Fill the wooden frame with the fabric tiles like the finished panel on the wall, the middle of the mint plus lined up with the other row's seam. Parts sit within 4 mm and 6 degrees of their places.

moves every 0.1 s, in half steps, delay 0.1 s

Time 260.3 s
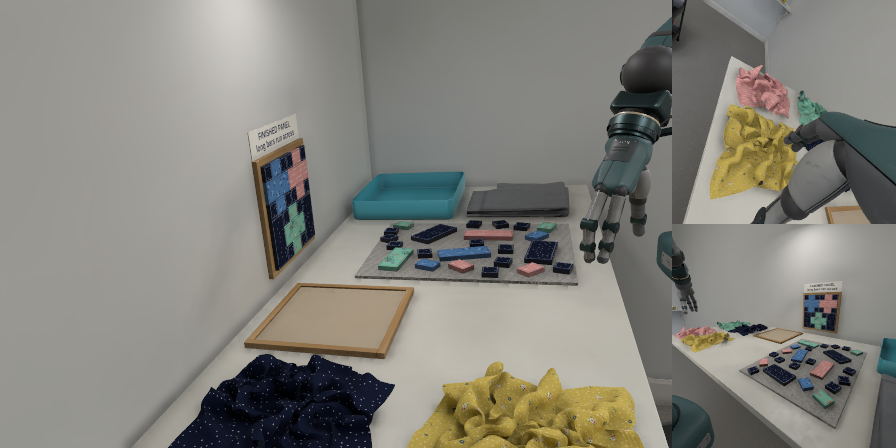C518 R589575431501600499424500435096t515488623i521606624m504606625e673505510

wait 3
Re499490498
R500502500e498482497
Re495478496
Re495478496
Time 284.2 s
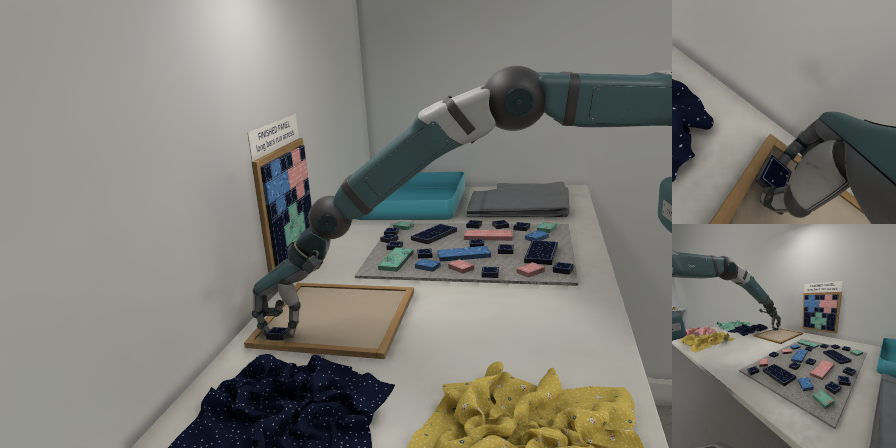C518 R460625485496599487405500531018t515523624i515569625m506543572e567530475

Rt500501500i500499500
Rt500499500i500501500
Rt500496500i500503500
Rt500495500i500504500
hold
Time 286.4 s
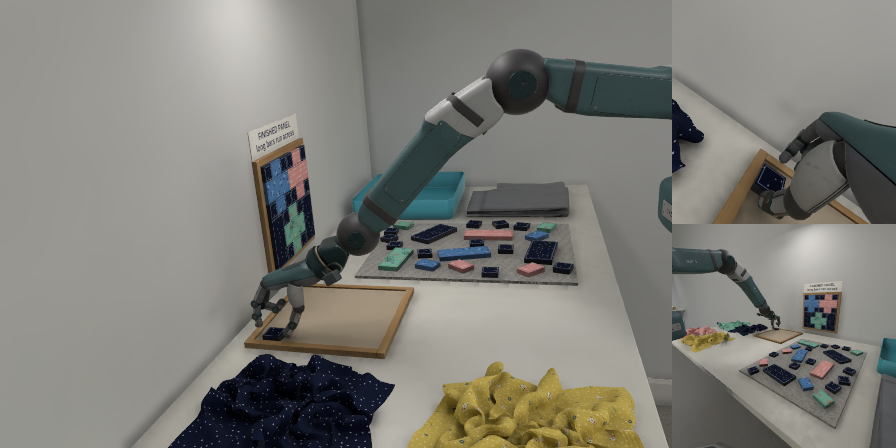C518 R457622486469595492409473530025t515519625i515575625m506543574e568525475

R487500503
R490500504
hold
hold
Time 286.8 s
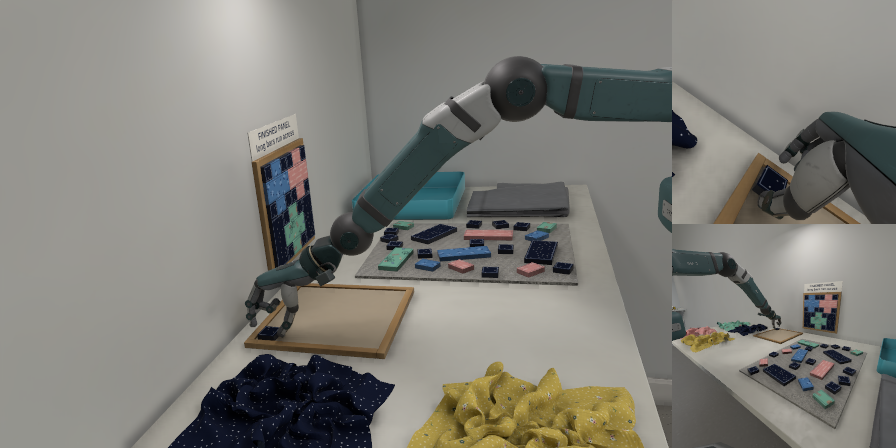C518 R455623486469595492409473530025t515519625i515575625m506543574e567527475

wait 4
R500500503
hold
hold
hold
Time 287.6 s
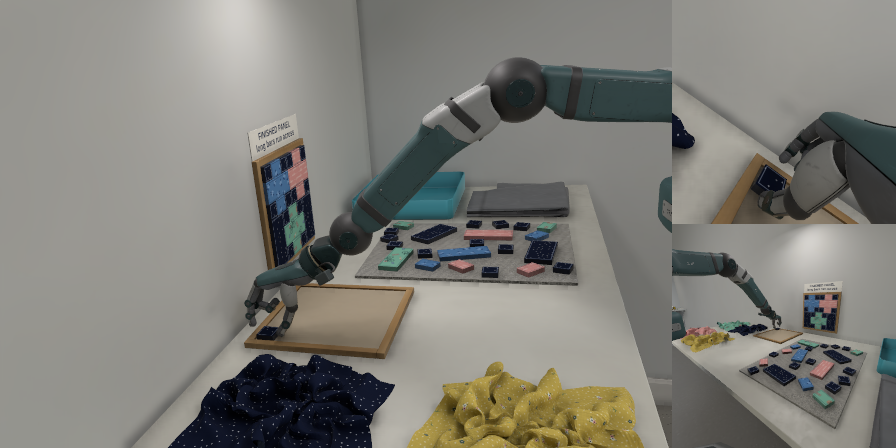C518 R455622487469595492409472530025t515519625i515575625m506543574e567527475

R497500500
R496500501
R496500501
R496500501
hold
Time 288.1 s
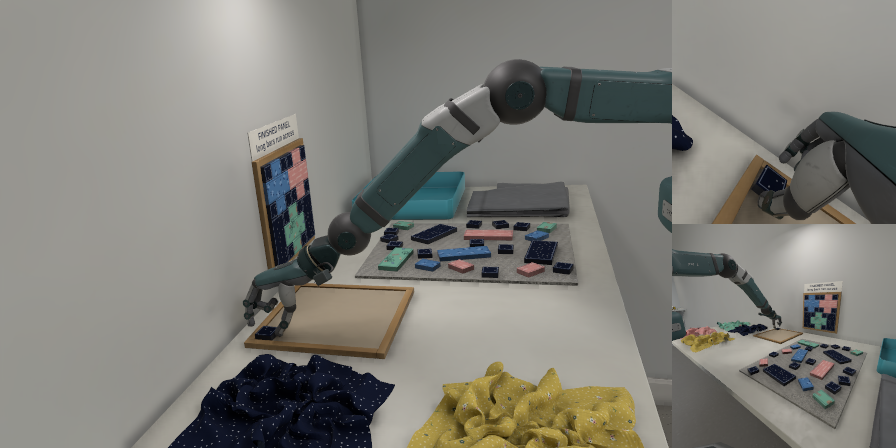C518 R454622487469595492409472530025t515519625i515575625m506543574e567528475

R498500501
hold
hold
R504492499
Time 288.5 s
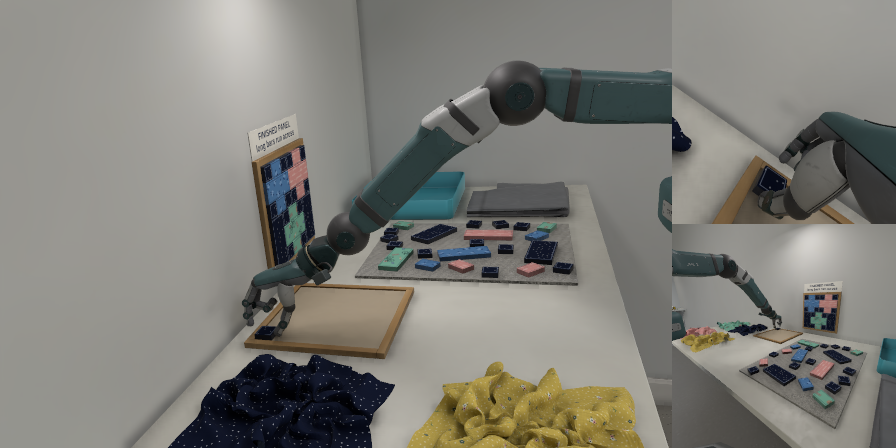C518 R454622487469595492409472530025t515518625i515575625m506543574e567528475

R510482499
R519474507502500499500
R531474518503502497500t500499500i500501500
R555480532502504496500
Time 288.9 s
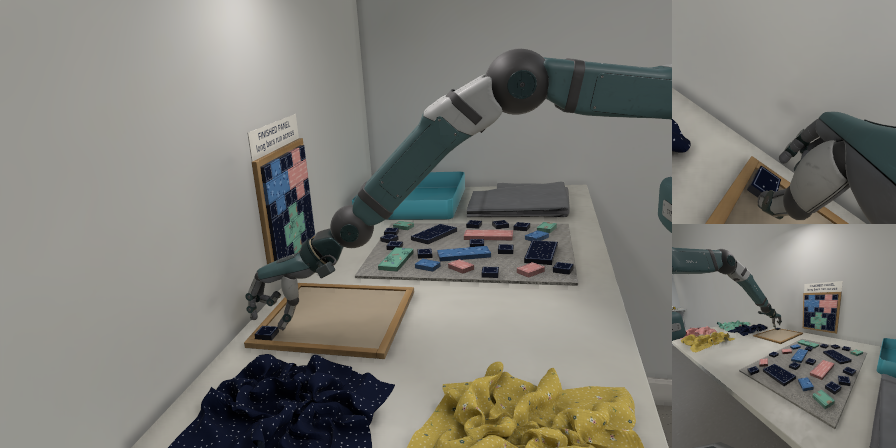C518 R458618488469595493409473531025t515518625i515575625m506543574e569521476

R577488545503506495500i500501500
R591494555505506493500
R597498559506506492500
R600500562505508490500
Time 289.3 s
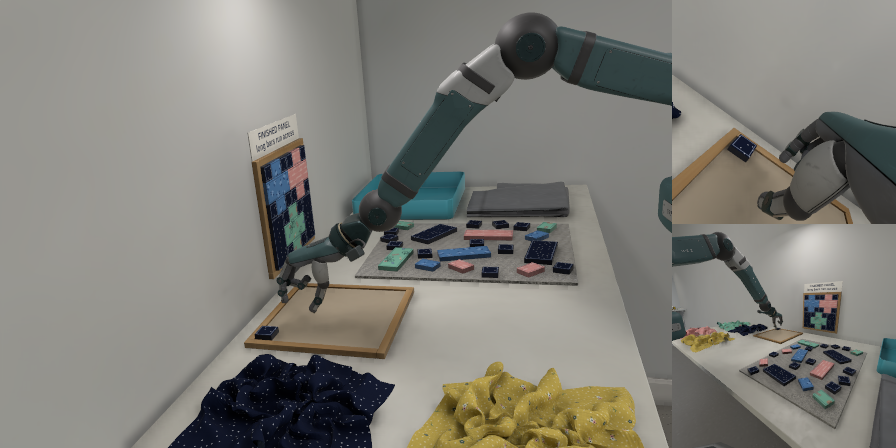C518 R475616499473596497409475534027t515518624i515576625m506543574e575508481

R600500562505508490500
R600500562505508490500
R600500562505510490500
R601500563505510490500
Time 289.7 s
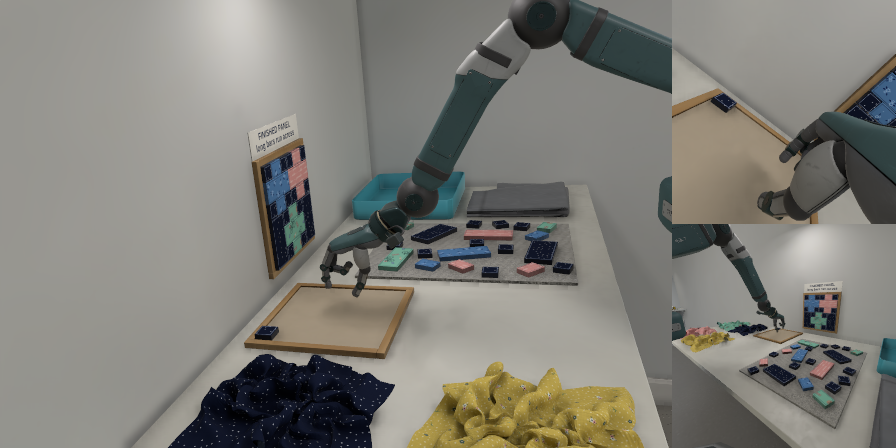C518 R496616511478598502410479539027t515518624i515576625m506543574e582498486

R601500563505510490500
R601500563505510490500
R600500562503512492500
R600502562503512492500
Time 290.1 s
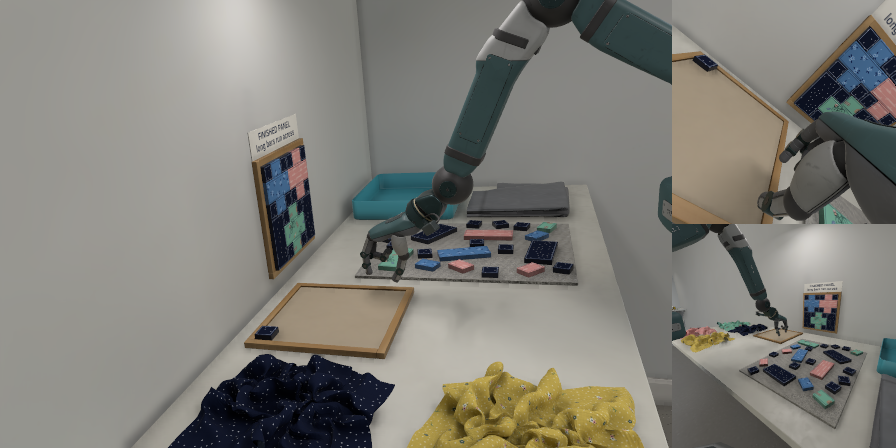C518 R517616523484599506412483545027t515518624i515576625m506543574e589492492

R598500563503512492500
R599500564505514490500
R601500563503514492500
R601500563503514492500
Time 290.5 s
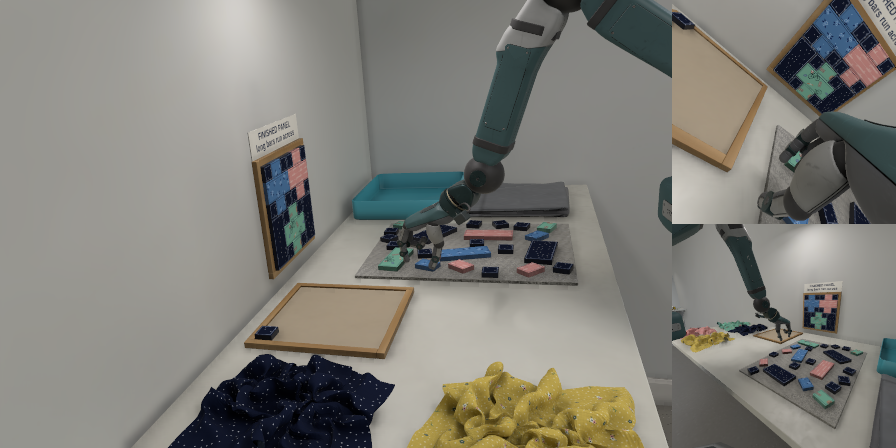C518 R537616536490599510416487553027t515518624i515576625m506543574e597487499

R601500563504516489500
R602500565504516489500
R602500565502516490500
R602500565502516490500
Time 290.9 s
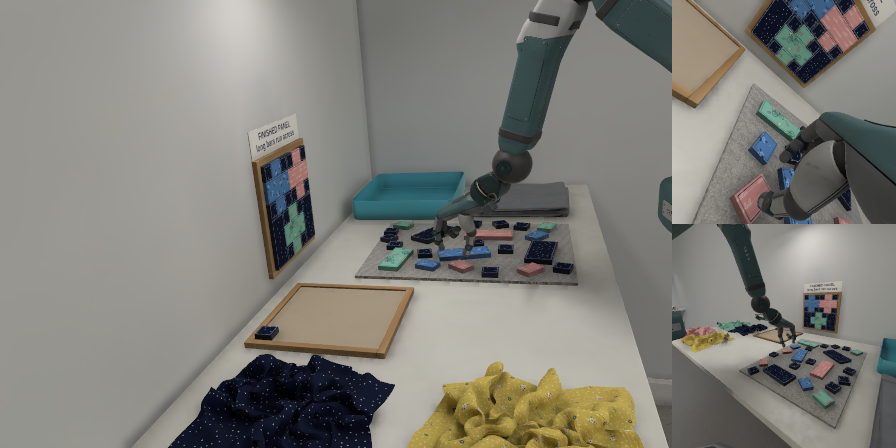C518 R558617548498599513422491562027t515518624i515576625m506543574e606484505

R602500565502516490500
R602500565502518490500
R602500565503518492500
R604502563502518490500
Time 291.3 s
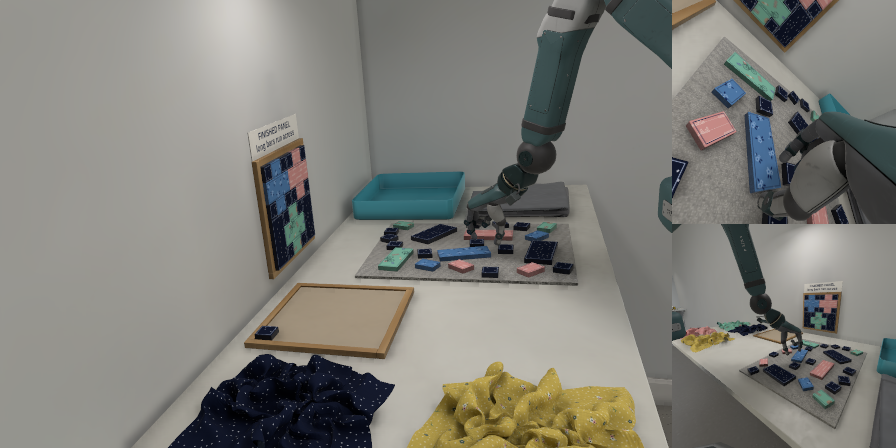C518 R579617561506599514430494571027t515518624i515576625m506543574e616483511

R602502562502516490500
R600504562502516490500
R595506560502516490500
R583508552501512492500
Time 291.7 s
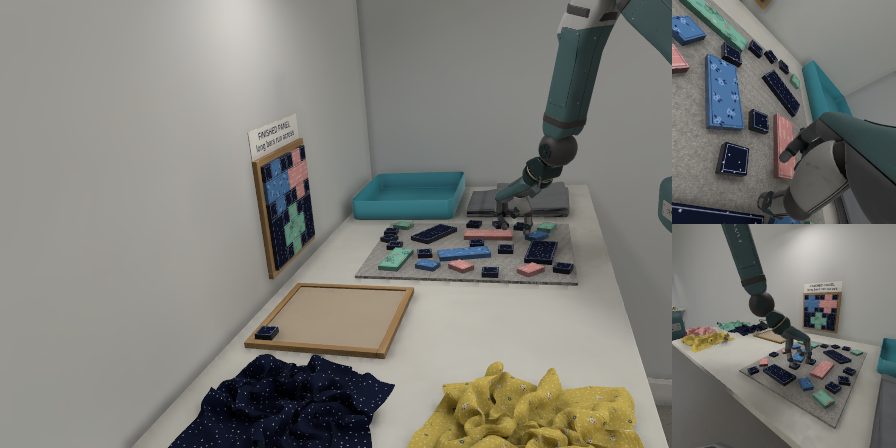C518 R599618573514598513438498578027t515518624i515576625m506543574e625483517

R567506542500510494500
R549506529500508494500
R534504518
R519502510
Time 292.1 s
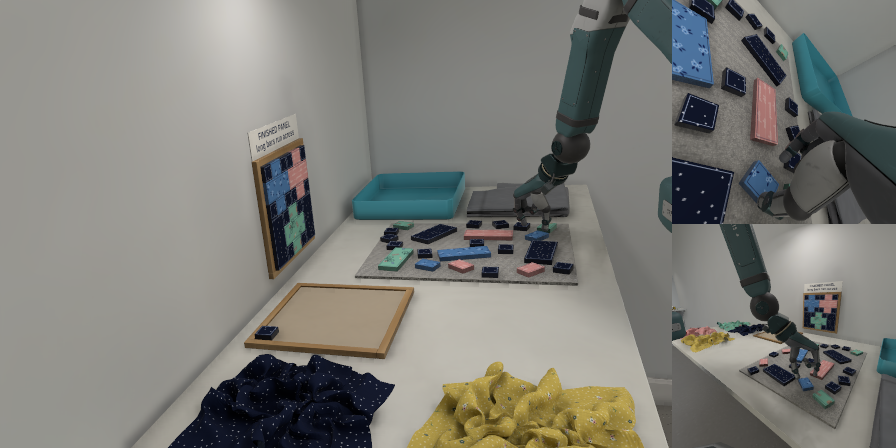C518 R609619579518598512442500582027t515518624i515576625m506543574e630485521

hold
hold
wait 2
R497504497500502503500
R496510493498504504500
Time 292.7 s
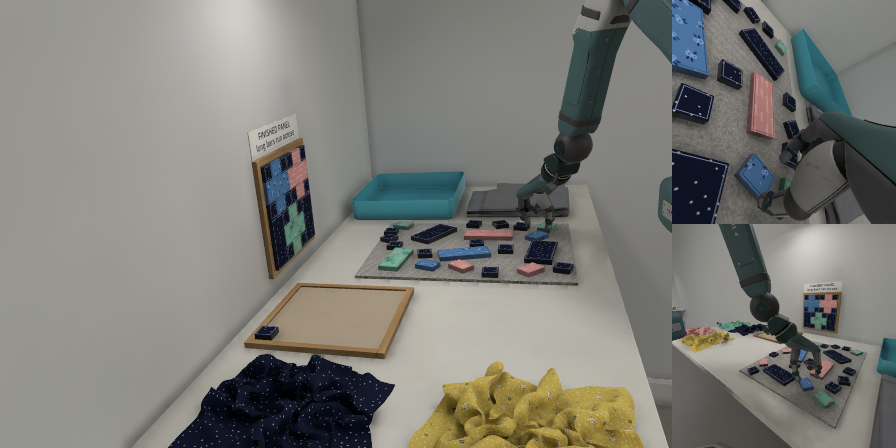C518 R610619580518597513443500582027t515518624i515576625m506543574e630485521

R496520493497504503500
R498526494
R497524497
R499516498
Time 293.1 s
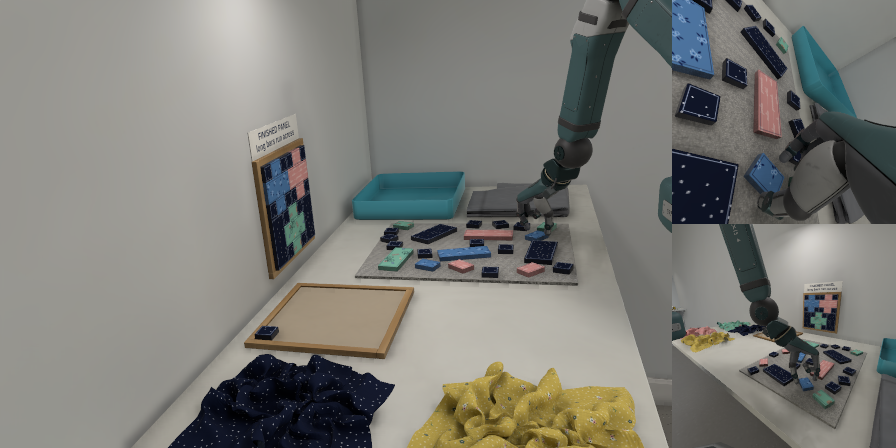C518 R609623579517598511444500583027t515518624i515576625m506543574e629488524

hold
R500502500
R500500500
Rt500506500i500495500
hold
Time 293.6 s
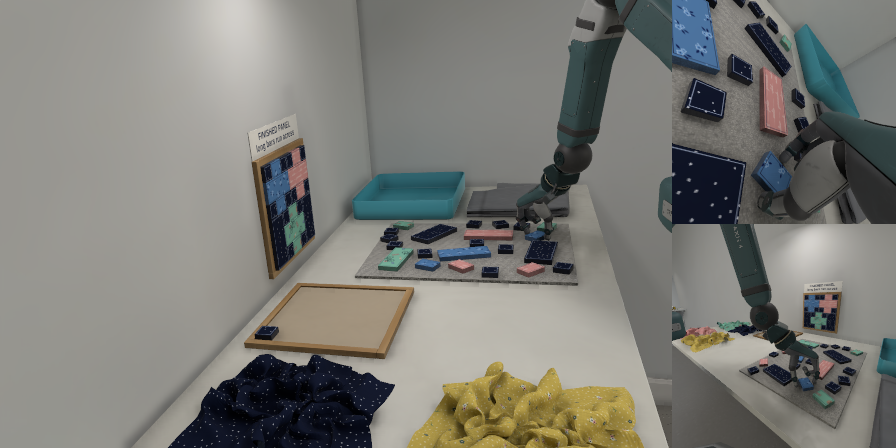C518 R609625579517598511444500583026t515518624i515576625m506543574e629489524

Ri500495500
Rt500504500i500495500
R500500500t500504500i500495500
Rt500501500i500498500
R500494500m500500499
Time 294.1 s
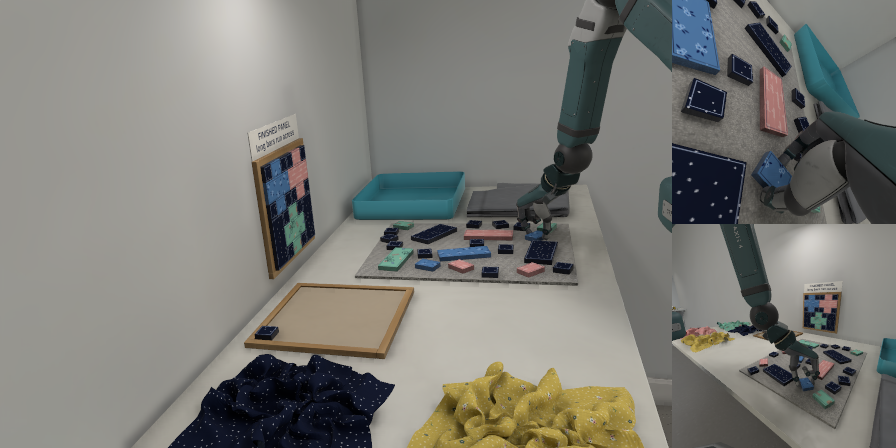C518 R609625579517598511444500583018t515524625i515570626m506543574e629489524

R500484500m500500498
R493470495500500500500
R478460487498496501500t500502499
R453462474500492503500i500499499m500500499
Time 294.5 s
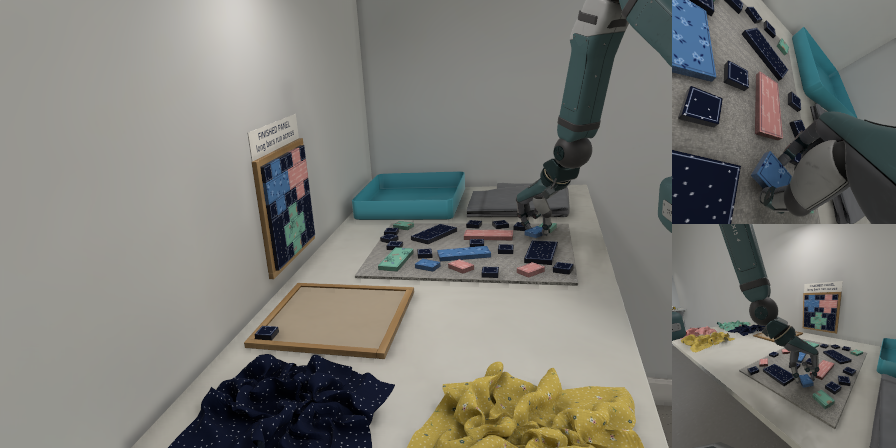C518 R608619577516598511443500582018t515523625i515570626m506543572e629485520

R427474460498486504500
R408488450495482504500
R400494447495480504500t500501500i500499500
R397498444495480504500
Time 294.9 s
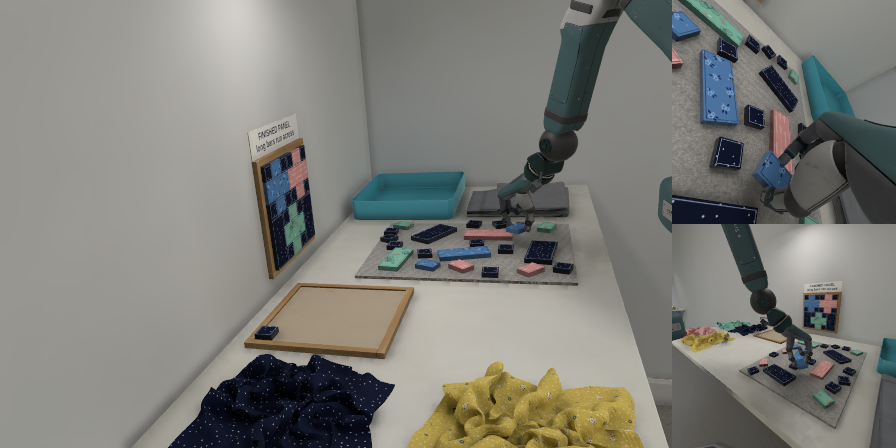C518 R591616568513599511434500575018t515523624i515571625m506543572e622482514

R397500444497480505500
R396500442497482505500
R396500442495482504500
R396500442495482504500
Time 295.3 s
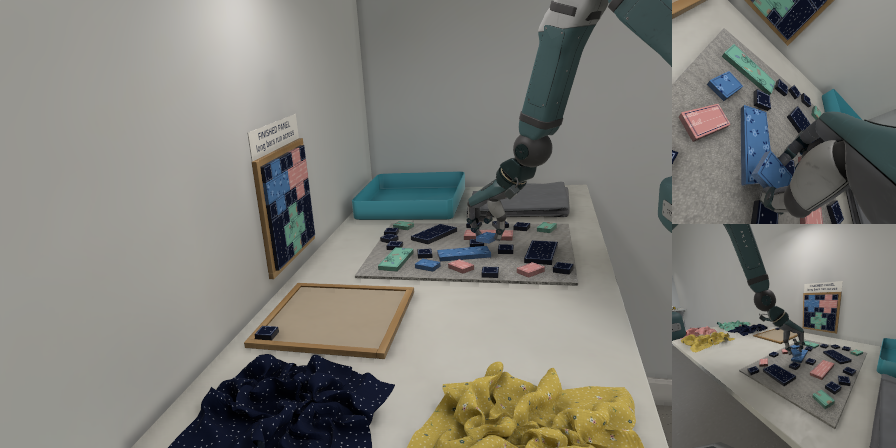C518 R570615557509599510425500566019t515523624i515571625m506543572e613482508

R396500442495482504500
R395500441495484504500
R396500440495484504500
R397500441495484504500
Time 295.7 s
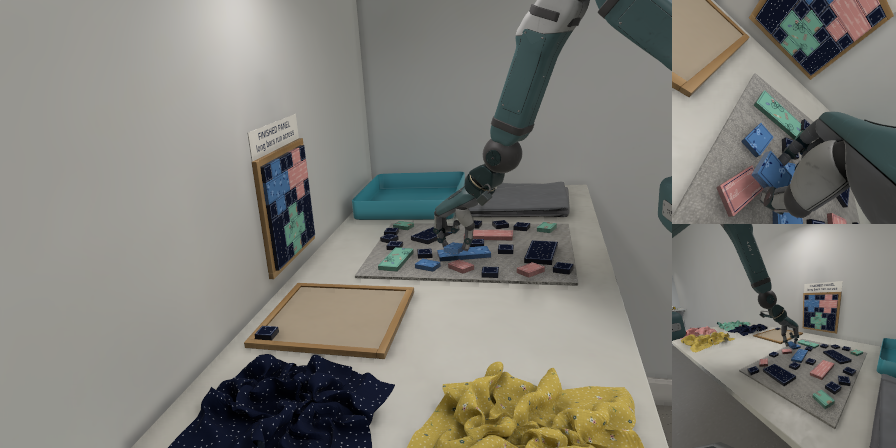C518 R549616546505600507417500556019t515523624i515571625m506543572e603485503

R397498441495486504500
R397498441495486504500
R397500441495488504500i500498500
R399500443494488502500
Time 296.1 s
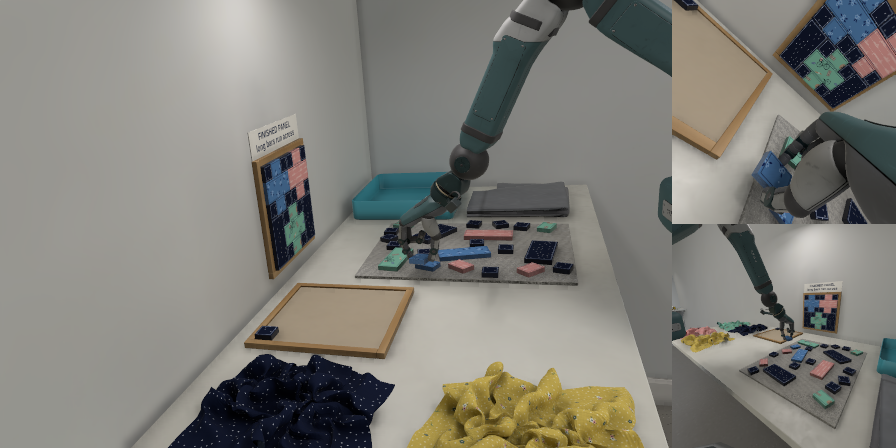C518 R528615534502600504412500547019t515523624i515571625m506543572e595489497

R399500443494488502500
R399500443495490504500t500502500
R399498443495490504500
R399498443495492504500
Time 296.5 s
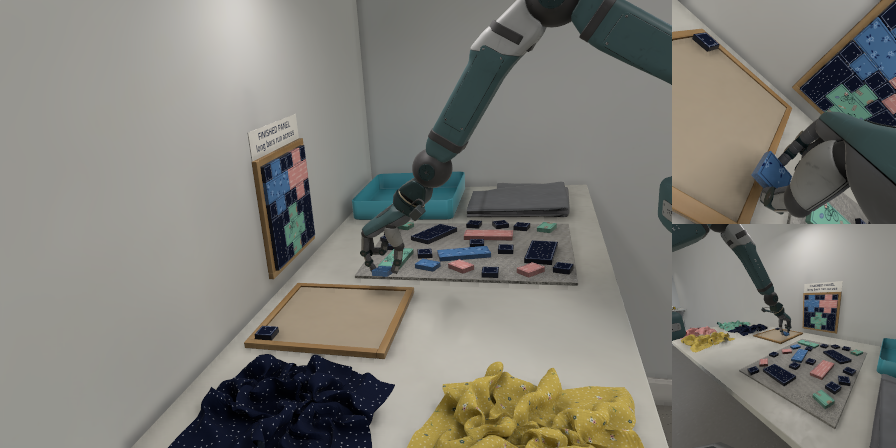C518 R507615523501600501408500540018t515523624i515571625m506543572e586495492

R399500443494492502500
R399500443494492502500
R399500443495494504500
R400500444495494504500
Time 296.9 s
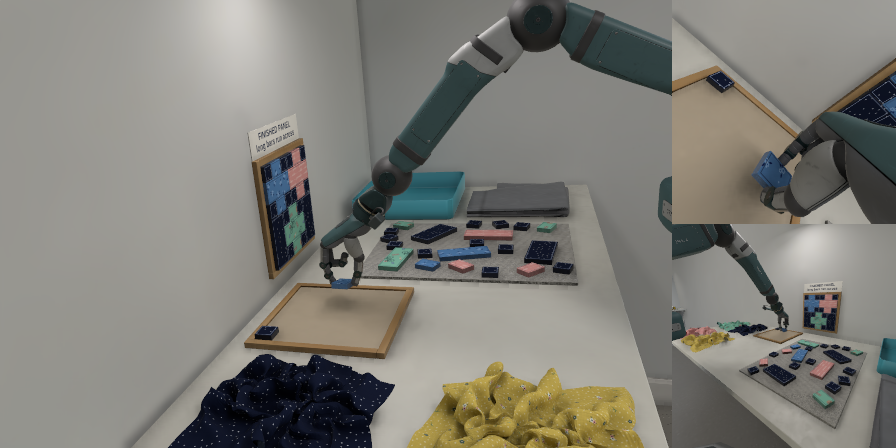C518 R486615512500600497406501535018t515524624i515571626m506543572e578504486

R400500444495494504500
R407506449495496504500
R419518454495496504500
R441528467497498503500
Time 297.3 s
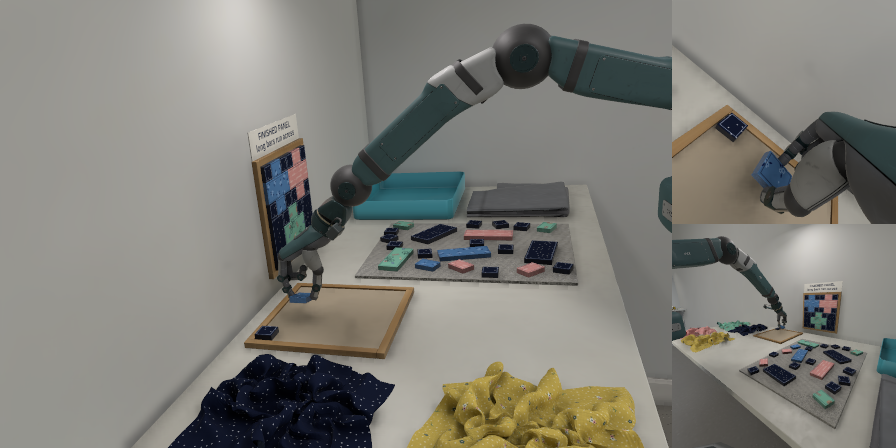C518 R467617501498600493405500532018t515524624i515571626m506543572e570519482

R469536482
R488534492
R498526494
R498516494
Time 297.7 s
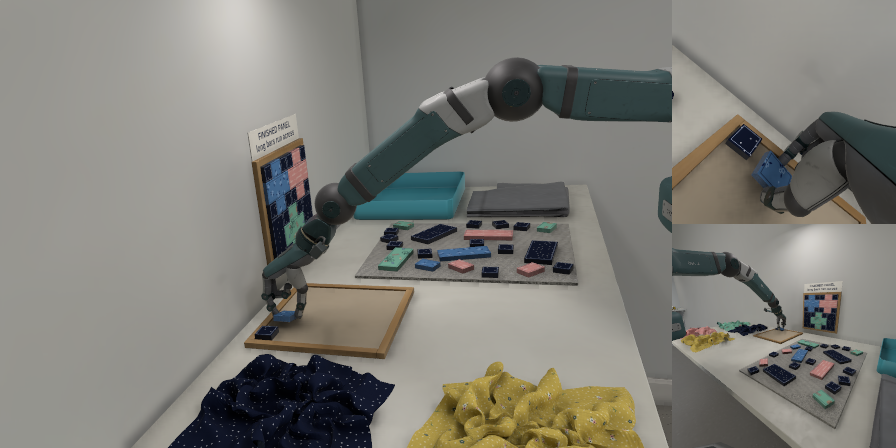C518 R463624498498600492405500531018t515524624i515571626m506543572e568528481

R499510496
R499504498500500500500
hold
hold
R500498494
